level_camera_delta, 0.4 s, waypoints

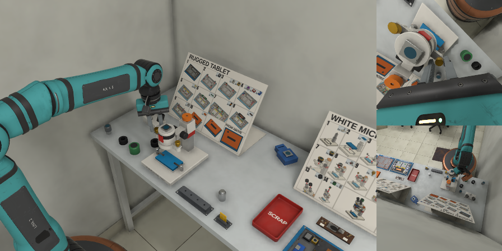R -142 775 970, 5 100 -5, -99 5 -13, 25. Base. Camera 934, -2 62 78, 100 3 0

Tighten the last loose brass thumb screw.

R499500500500500500485 B500500500
